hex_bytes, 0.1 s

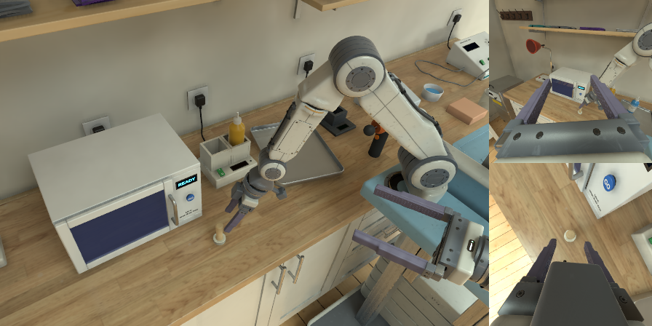R 5 828 625, -40 92 0, 1 0 100, 56. L 216 424 338, -84 7 53, 52 -16 84, 80. Camera 937, 4 70 72, 100 -6 0

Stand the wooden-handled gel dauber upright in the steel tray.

80D80086B8008008004B5800800800800800800000
